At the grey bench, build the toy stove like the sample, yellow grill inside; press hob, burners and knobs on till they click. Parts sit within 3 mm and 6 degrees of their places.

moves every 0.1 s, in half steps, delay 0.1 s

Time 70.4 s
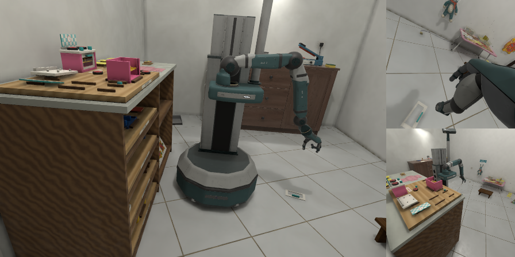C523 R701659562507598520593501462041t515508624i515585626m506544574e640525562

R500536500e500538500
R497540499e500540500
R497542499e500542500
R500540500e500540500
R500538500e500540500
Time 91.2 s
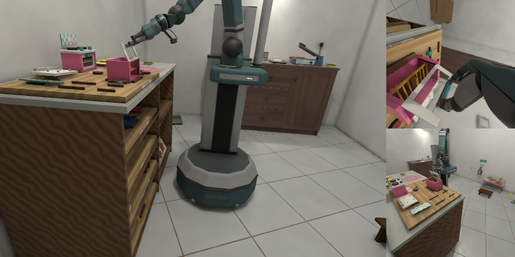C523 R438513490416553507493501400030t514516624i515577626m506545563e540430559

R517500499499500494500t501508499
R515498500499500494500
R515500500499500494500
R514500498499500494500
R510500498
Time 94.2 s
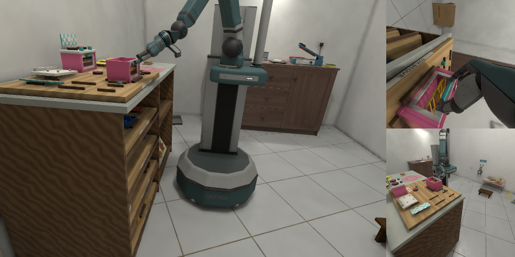C523 R444530490419559506493501400040t515510624i515584626m506544569e534432554

R500474500
R500462500t500502500
R500460500t500506500i500496500m500500499
R500470500t499500500i500501499m500500501
R500486500t500499500i500500499
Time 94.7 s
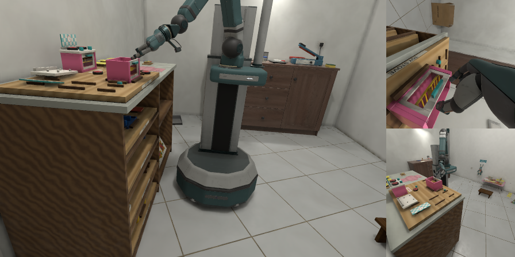C523 R444523490419559506493501400037t516512624i515583626m506544574e538430557

Ri500501500
Rt500499500
hold
hold
Rt500498500i500503499
Rt500487500i501515497m499502507
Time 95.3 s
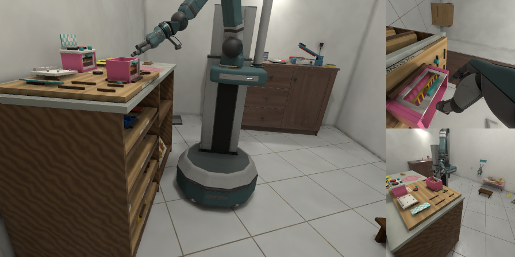C523 R444522490419559506493501400038t515511624i515583626m506544575e539430557

Rt499472496i502528493m498525534
Rt500462487i505536486m498564538
Rt502469485i505531485m499579521
Rt500482487m500556500
Rt500492492m500524494
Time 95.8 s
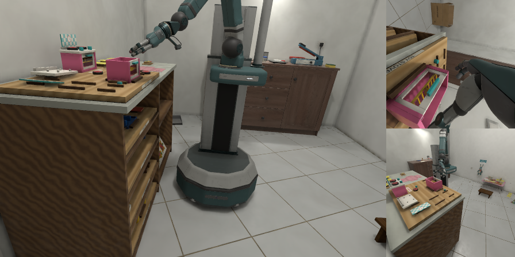C523 R444522490419559506493501400096t516469612i520626610m504614615e539430557

Ri500502498m500510495
Rt500498498
R491490500496504495500t500507507i500487510m500491509
R472472497489512490500t500512510i500488510m500489510
R448462497480524480500t500512508i500487509m500488509
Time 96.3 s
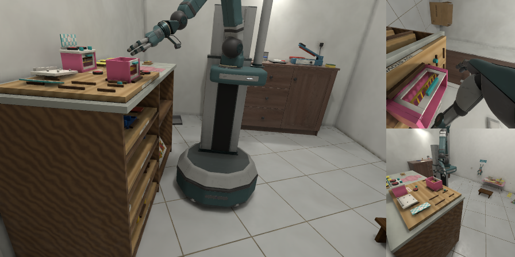C523 R443520490421561507490499400096t515468611i521623613m504624614e538430558

R424466497469534470500t500509505i500494504
R410476494462542464500i500495503m500495503
R404484495458544464500t500503502
R402490496458546466500t500500501i500499500m500500501
R403494498457546467500t500496497i500497502m500498501
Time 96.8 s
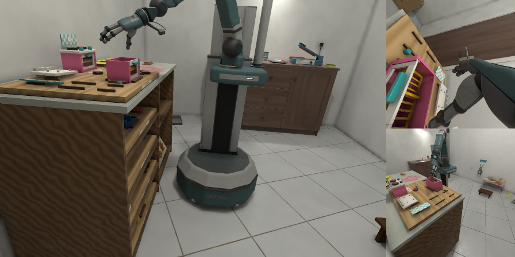C523 R422514488446584508453477414096t516480619i521613620m504614621e529433554

R403498500457546469500t500495497i501500500m500499500
R402498500457546469500t500501500i500501499
R401502499456546471500t500505502i500499500m500499500
R403506500455546472500t500502501i500501500m500501500
R403516500455548472500t499500500m500500501
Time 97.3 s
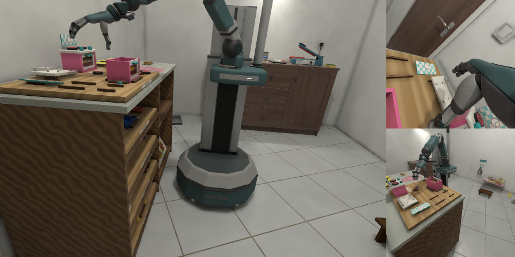C523 R397514487473596489416471454096t516480618i521612620m504612621e510444548

R402528500455548474500t500504502i500498501m500498501
R404542501458546475500t500501500i500499500m500499500
R413554502461544476500t500500501m500501500
R422566502465540481500t500499500i500502500
R430574501469534485500i500501500
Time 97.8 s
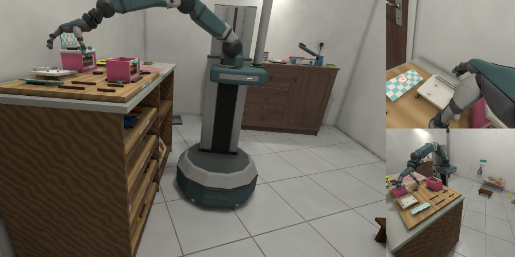C523 R373524486487591461401487503096t515481619i521612620m504613622e491465543

R445572499475528487500
R459558501481522491500
R475536503487514495500
R489516500
hold
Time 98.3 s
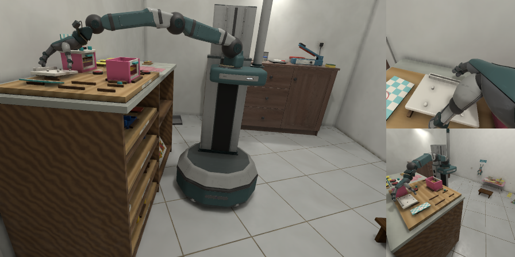C523 R362538485486584447403499524096t515481619i521612620m504613622e480489541

hold
hold
R501510502
R502522504
R500526504502500499500
R499520503
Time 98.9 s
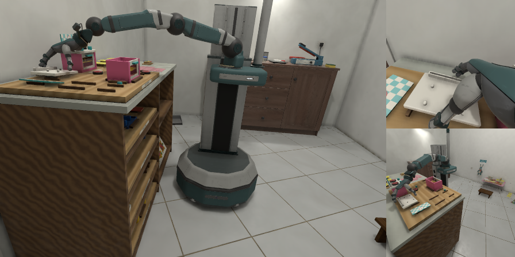C523 R362541485486584447403499524096t515481619i521612620m504613622e480490541

R500512500
R502504499
hold
hold
Rt500504503i500495503m500494503
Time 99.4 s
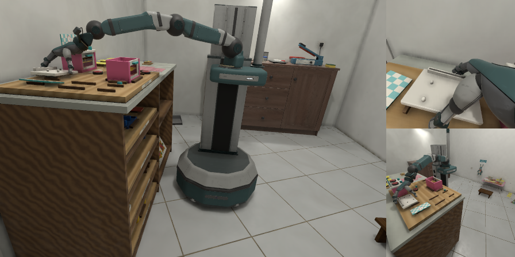C523 R362543486486584448403499524096t515481619i521612620m504613622e479491541

Rt500505503
Rt500506503i500494503m500494502
Rt500507503i500494503m500494501
Rt500506502
Ri500501500m500494500
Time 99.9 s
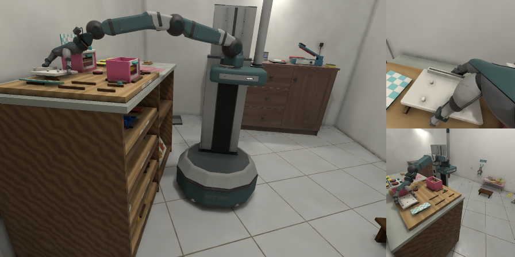C523 R362543486486584448403499524096t515487623i521606624m504606625e479491541

Rt500499500m500495500
Ri500499500m500499500
Rt500508502i500493502m500498500
Rt500518504i500488503m500496501
R502496499t500522504i499487503m500493501
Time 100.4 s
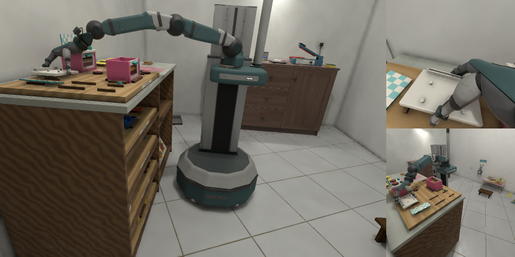C523 R362543486486584448403499524096t515488623i521603625m504602625e479491541

R512478501i499490503m500492501
R526454504499500503500t500521504i499487503m500488500
R543420507495500504500i500486503
R558400507495502502500t500521504
R572400509494502501500t500523504
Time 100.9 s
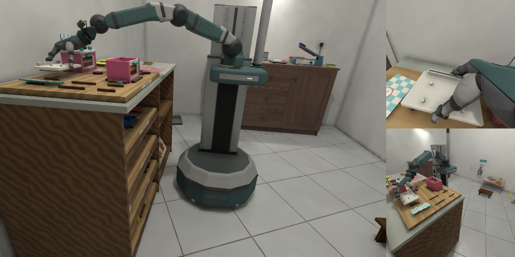C523 R367534486485583446403498524096t515490624i521600626m503601625e484477543

R588410511492502501500
R604428512492502501500
R617448511490500502500
R623472511490500502500
R624488512490500502500
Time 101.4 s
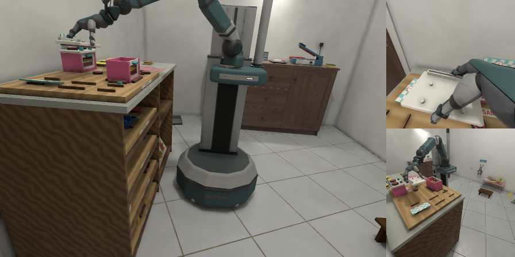C523 R391513489482578440404497526096t515490624i522600626m503601625e506447550

R619498510490500502500t500523504i498489502m501490501
R609504508490498502500
R595510508491498500500
R584514506493498499500
R563520503496498500500
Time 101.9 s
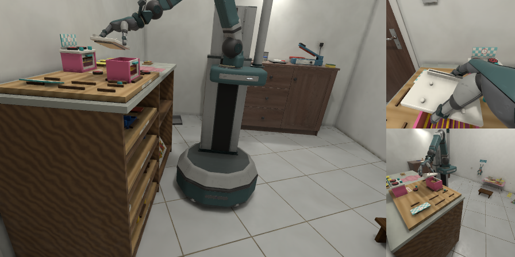C523 R421512493479571433404497526096t515490624i521600626m503601625e528433557

R542524501497498499500
R522518499
hold
hold
hold
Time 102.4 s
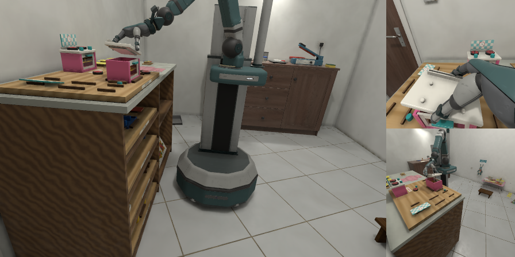C523 R431516494480570431403498525096t515490624i521600626m503601625e533431559

hold
hold
hold
R499500498498500501500
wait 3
R498502501502498499500
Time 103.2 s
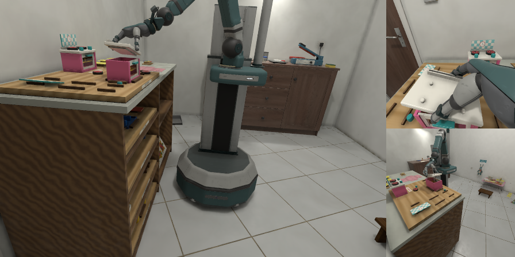C523 R431516493480569431403498526096t515490624i521600626m503601625e533431559

R497504499504498500500
R497506497
R497508497503498501500
R497512499
R500516500
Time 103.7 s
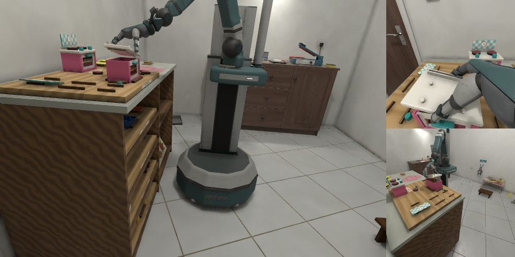C523 R430518493481571432403497524096t515490624i521600626m503601625e531432558

R500518500
R499518498t499522504m502489501
R499518498
R501518497
R502516499
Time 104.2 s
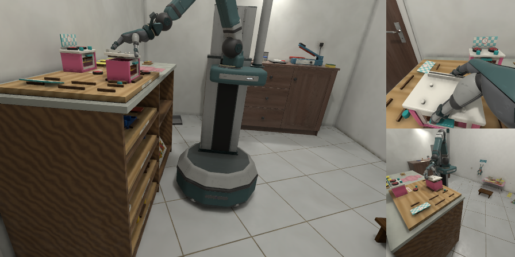C523 R430523493481571432403497524095t515490624i521600626m504601626e529433557

R500514500
R500514500
R500516500
R500516500
hold
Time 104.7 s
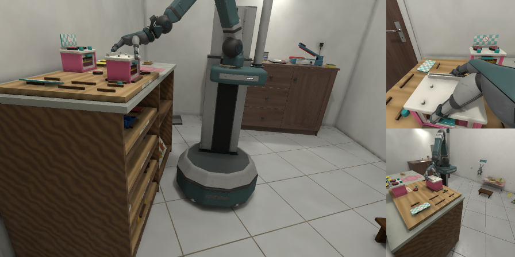C523 R430525492481571432403496523096t516490624i523600626m505600626e527434556

hold
R498506501t499511503i498495501m500495500
R498500501t499500500i500499500m500499500
Rt500498499i500502499m500502500
R501498502t500497499i500504499m500504500
R501482502t500492496i499509496m500510497
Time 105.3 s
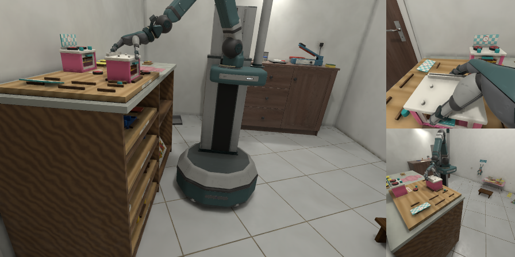C523 R430525492481571432403497524096t516487623i523601625m505602625e527434556

R500464500t500495497i499509496
R500460500i499506497m499505498
R500464500t501501500i499502499
R500478500
hold
